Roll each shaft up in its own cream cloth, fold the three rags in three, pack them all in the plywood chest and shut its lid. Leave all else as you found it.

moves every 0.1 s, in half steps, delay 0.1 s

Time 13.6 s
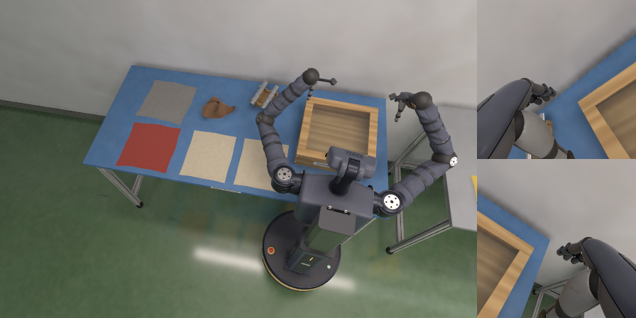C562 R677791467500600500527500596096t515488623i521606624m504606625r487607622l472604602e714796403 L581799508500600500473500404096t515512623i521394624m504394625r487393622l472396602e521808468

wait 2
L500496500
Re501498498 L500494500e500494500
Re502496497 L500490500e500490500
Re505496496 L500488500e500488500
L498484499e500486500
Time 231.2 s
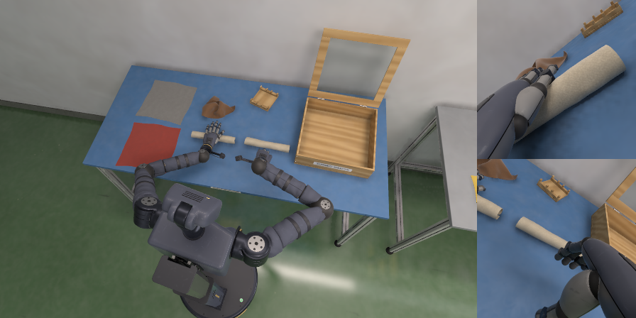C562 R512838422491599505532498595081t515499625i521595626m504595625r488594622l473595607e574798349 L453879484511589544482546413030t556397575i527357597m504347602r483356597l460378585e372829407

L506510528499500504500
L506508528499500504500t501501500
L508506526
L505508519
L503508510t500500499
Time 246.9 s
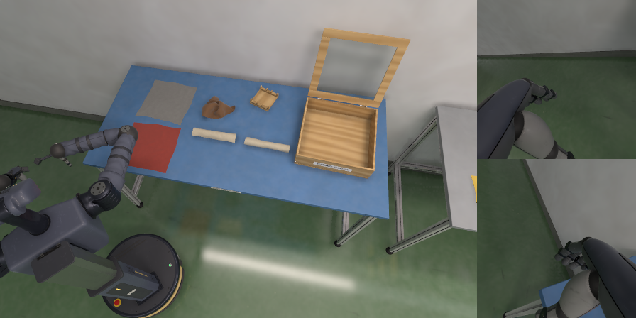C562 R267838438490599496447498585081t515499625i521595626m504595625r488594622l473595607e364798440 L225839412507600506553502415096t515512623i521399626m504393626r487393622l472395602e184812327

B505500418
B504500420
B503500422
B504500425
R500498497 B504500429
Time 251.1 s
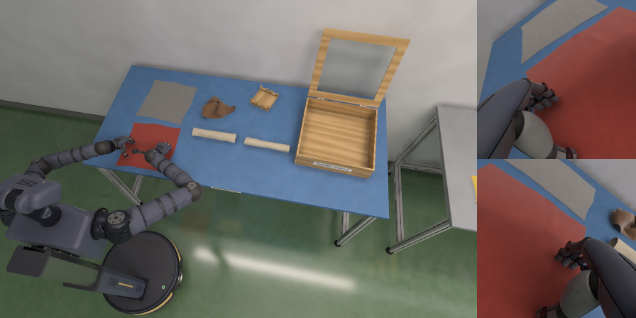C562 R377868453490599504519498598076t515501625i521593625m504592625r488593622l473593608e436809373 L329868463511599500481502402076t515499624i521407626m504408625r487407622l472406608e241824415

R500502500 L500504500
R500504500 L500506500
R500506500 L501506498
R498506499 L500506500
R498506499 L500506500
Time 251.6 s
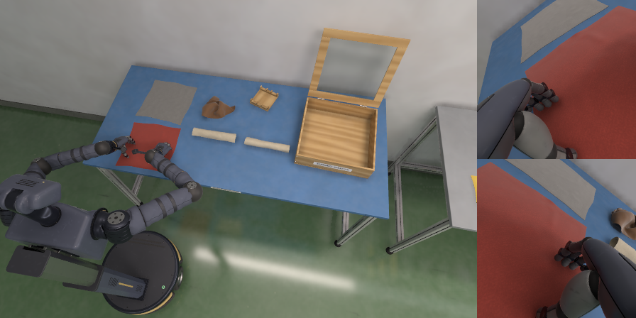C562 R377870453490599504519498598076t515501625i521593625m504592625r488593622l473593608e436810373 L329869463511599500480502402076t515499624i521407626m504408625r487407622l472406608e241825415

R500506500 L500504500
R500508500 L500504500
hold
Rm501501500 L500506500
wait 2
R500508500t500508500i500491500m500491500r500493500l499491501 Lt500491500i500507500m500509500r500508500l500508502
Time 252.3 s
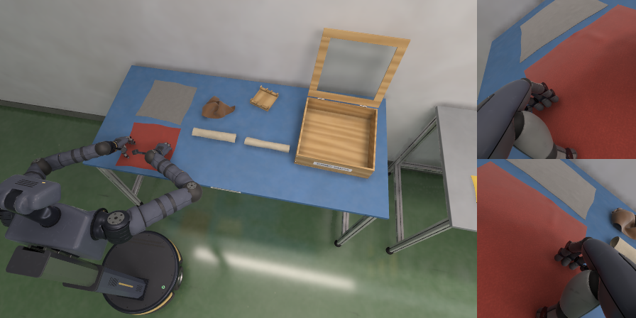C562 R377870453490599504520498598077t515501624i521593625m504592625r488593622l473593608e436810373 L329870463511599500481502402076t515499624i521407626m504407625r487407622l472406608e241825415

Rt500511500i500487500m500488500r500489500l499488501 L500508500t500487500i500511500m500512500r500512500l500511502
Rt500512500i500488500m500488500r500489500l500488501 Lt500487500i500511500m500512500r500512500l500511501
Rt500511500i500488500m500488500r500489500l500488500 Lt500488500i500511500m500512500r500512500l500511500
Rt500511500i500488500m500488500r500488500l500488500 L500508503t500488500i500512500m500512500r500512500l500511500
Rt500511500i500488500m500489501r500488499l500489500 Lt500489500i500512500m500512500r500512500l500511500
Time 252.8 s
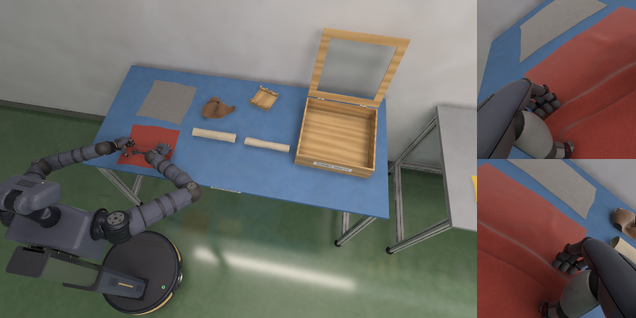C562 R376870453490599504519498598047t515513624i521574625m504576625r488577622l472574609e436810373 L329870463511599500480502402046t515485624i521424626m504424625r487425622l472424609e241825415

R502510501t500510500i500488500m500489501r500487499l500495500 Lt500490500i500513500m500512500r500512500l500511500
Rt500511500i500495500m500491500r500494500l500495500 Lt500490500i500506500m500507500r500505500l500504500
R500510500t499511500i500495500m499495500r500495500 Lt500490500i500506499m500505500r500505500l500505500
Rt500501500i500498500m499500500r500493500l500494500 Lt499500500m500501500r500506500l500506500
Rt500505499i500494499m500499500r500491500l500493500 Lt500497499i500506499m500502500r500508500l500508500
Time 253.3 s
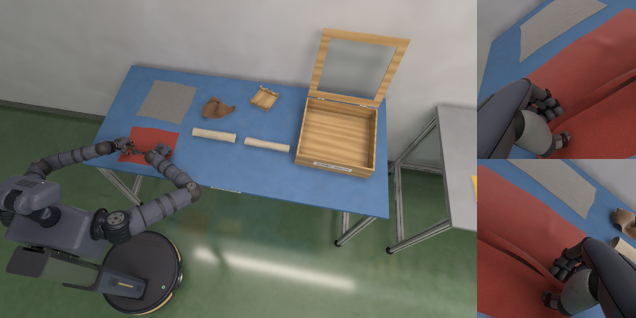C562 R376870453490599504519498598023t515526625i521563626m504564625r488564622l472565609e436810373 L329870463511599500480502402022t516473624i521437625m504436625r487437622l472435610e241825415

Rt500509497i500492498m500496499r500492500l500493500 Lt500493498i500508499m500504499r500507500
hold
Lt500493499l500502500
Ri500497500m500499501r500499500l501499500 L498508499t500495499i500503499m500502500r500502500l500502500
Rt500502500m500499501r500499500l500499500 Li500503499m500503500l500503500
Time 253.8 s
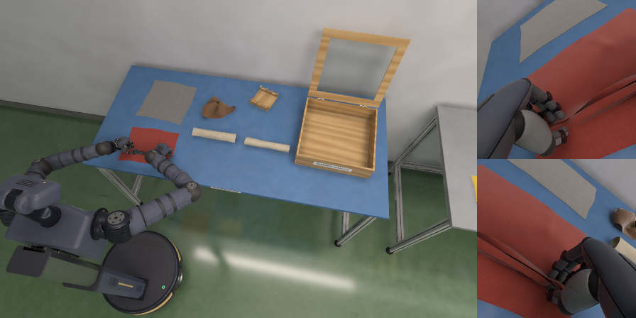C562 R376870453490599504519498598009t516534622i521556624m504559623r488556621l472558609e436810373 L329870463511599500480502402012t516468623i521444624m504439624r487444622l472442610e241826415

R501508498t500502500r500498500l500498500 Lt500495499i500504499r500502500
R500510500t500503500i500497499m500499501r500498500l500498500 L498510499t500496499m500503500
Rt500501500m500499501r500497500l500497500 Lt500497500i500502500r500502500l501501500
Rt500499501i500499500 Lt499499500
Rt500497501 Lt499501501i500500501m500502501l500501500
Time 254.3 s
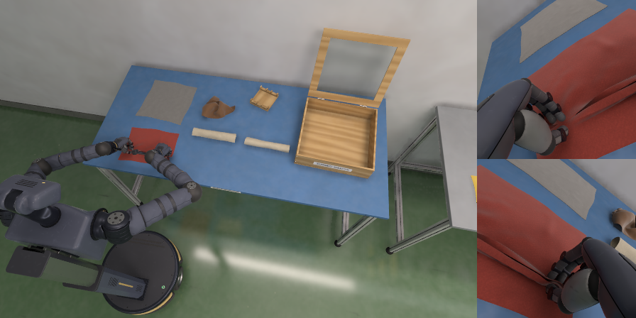C562 R376870454490599504519498598006t516534623i521554625m504556623r488552621l472554609e436810373 L329870463511599501480503402009t516467623i521446624m504440624r487447622l473444610e241826415

Lr500501500l500502500
Rt500497501r500499500l500499500 Lr500501500
Lm500502500r500502500l500502500
Rt499497501 Lt499500500
Ri500500501m500501502 Lm500502500r500502500
Rt499494501i500503501m500505502r499504501l500503501 Lt499503501i500497501m500499501r500497501l499497501
Rt499484502i500517502m500517503r499515503l498515503 L497510500t499514501i501482502m500486502r499487502l497485503
Rt499473502i500532501m500526503r499534502l499529502 Lt499526501i500467502m500472502r499468501l498468501
